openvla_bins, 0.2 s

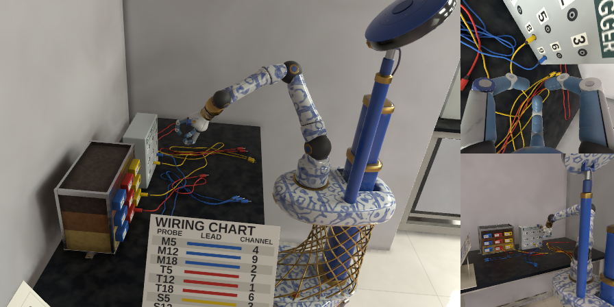R -206 -68 1752, -68 60 41, -31 -75 58, 28, tips 0 -22 133, 19 11 133, -19 11 133. Base. Camera 990, 7 -86 -50

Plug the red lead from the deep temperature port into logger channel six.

153 152 130 125 152 94 54 128 128 128 128 128 128 128 128 128 128 128 128
